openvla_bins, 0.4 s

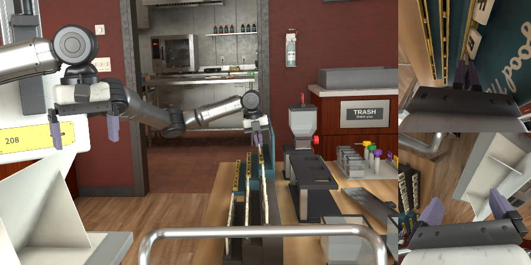R -215 11 777, 5 98 19, -88 13 -45, 94. L 235 41 1601, 19 97 17, 97 -16 -16, 5. Base. Camera 508, -5 -98 -19

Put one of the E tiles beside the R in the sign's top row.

128 128 128 128 128 128 255 128 128 128 128 128 128 54 128 128 128
